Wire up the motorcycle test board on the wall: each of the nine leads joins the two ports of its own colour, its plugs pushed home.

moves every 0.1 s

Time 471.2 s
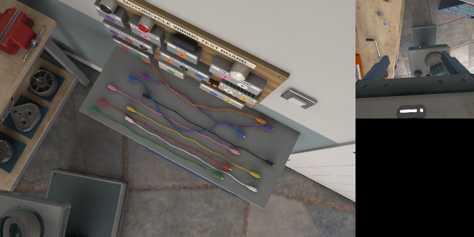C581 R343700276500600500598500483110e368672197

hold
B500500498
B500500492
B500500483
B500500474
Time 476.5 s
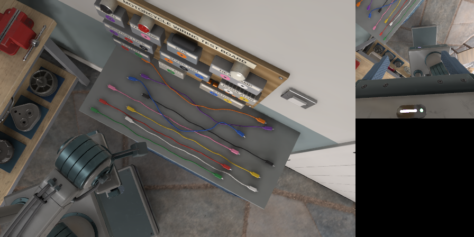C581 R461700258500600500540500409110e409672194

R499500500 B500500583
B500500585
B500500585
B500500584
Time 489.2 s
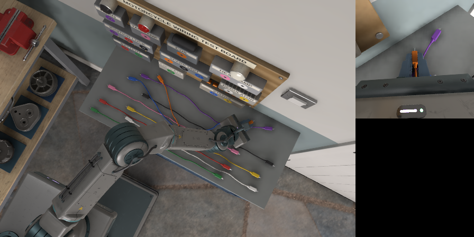C581 R571831301564567538551500414011e467735271

R499493500
R499484499
R496470494501499500500
R493462486501497500500
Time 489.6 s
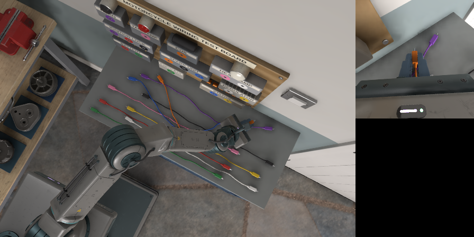C581 R570825300564567538551500414011e466729269

R485464473500495499500
R478472465500493499500e486467487
R469472471501492499500e481467489
R464468483501492499500
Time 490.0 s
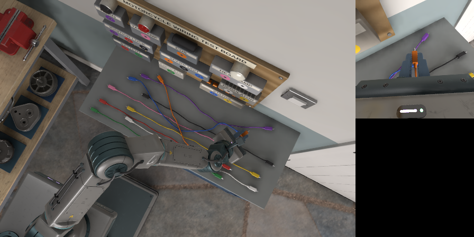C581 R560809287561565546560500420011e460714263

R461464499501493499500
R461464512501493499500
R462464520501492499500
R462464522501492500500e468470484
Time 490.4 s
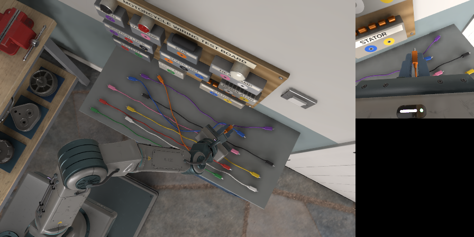C581 R544794292557563553568500427011e447699257

R463463522501492500500
R463463522501492499500
R463464522501492499500
R463464522501492499500
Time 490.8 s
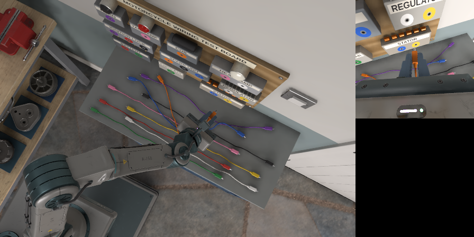C581 R528778301551562560576500435011e434687248

R463464522501492500500
R463464522501492500500
R463464521501492500500
R463464522502492499500
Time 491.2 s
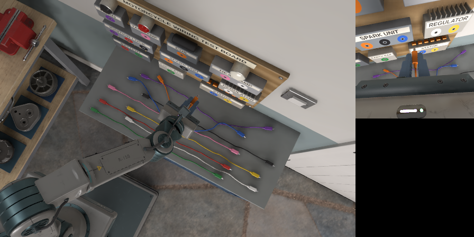C581 R512763310544561566583500444011e424679235

R463464523502492499500
R465465525501493500500
R473467530501494500500
R482473533500495500500
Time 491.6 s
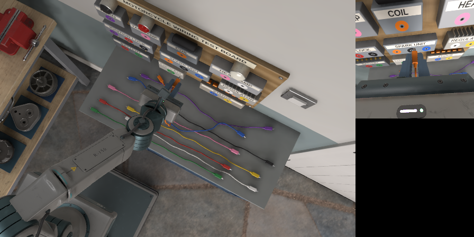C581 R499748321538559571588500452011e418675226

R494485529500497500500
R502494520
R504498510
R502499503
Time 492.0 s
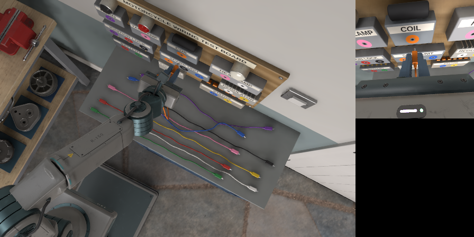C581 R499746328537559572589500454011e418677231

hold
hold
hold
hold
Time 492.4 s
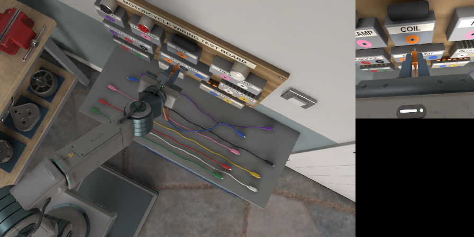C581 R499746328537559572589500454011e418677231

hold
hold
hold
hold
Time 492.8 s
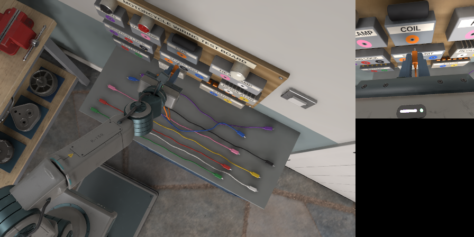C581 R499746328537559572589500454011e418677231

hold
hold
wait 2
R501500505
R503500510
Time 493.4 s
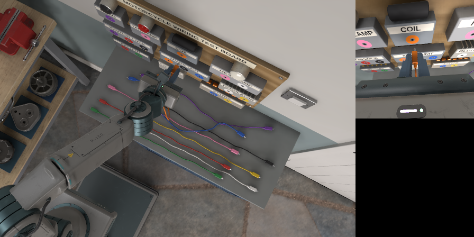C581 R499746329537559572589500454011e418677231

R505501514
R506501514
R506500512
R505499510
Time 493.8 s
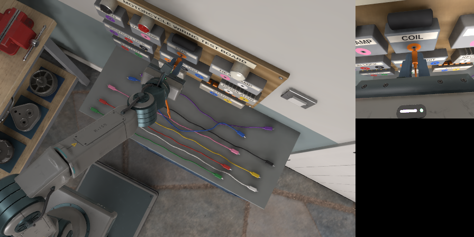C581 R501746335537559572589500454011e419679237

R505500508
R506500511501500499500
R507501513e501505512
R508501516502501499500
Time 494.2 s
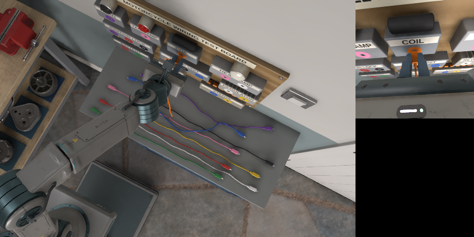C581 R502746337537559572589500454011e420680240

R508502518502501498500
R510502521
R510502521
R508503517502500499500
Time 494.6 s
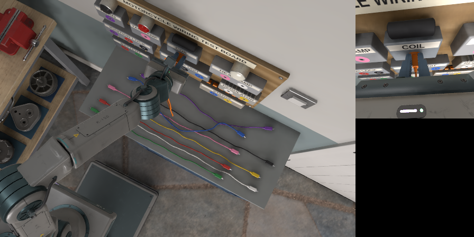C581 R503746338537559572589500454012e420681243

R506502514
hold
R506502513
R503501506500500500500
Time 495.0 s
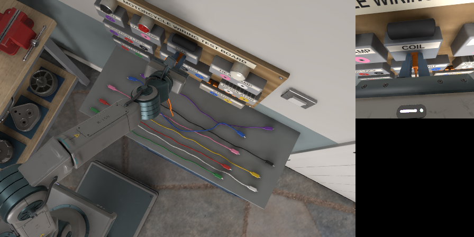C581 R503746339538558572589500454011e420681243

R501500500499500500500
R500500498
R500500498499500500500
hold
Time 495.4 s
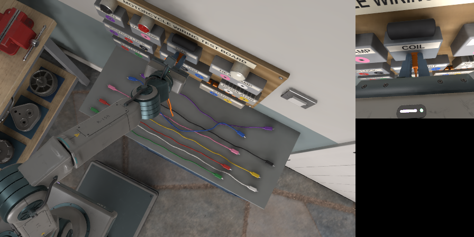C581 R503746339537559572589500454011e420681242

R501500498
R501500498499500500512
hold
hold
